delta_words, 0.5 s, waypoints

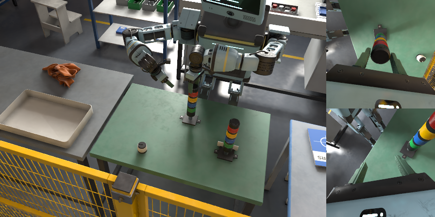R 37 1061 1248, 53 81 25, 43 0 -90, 78. L 169 1010 1137, 0 100 -1, -58 0 -81, 55. Base. Camera 2063, 1 72 70, 100 -1 0

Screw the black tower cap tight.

R right 0 tipaway 0 L right 1 cw 17 close 20 B500500500
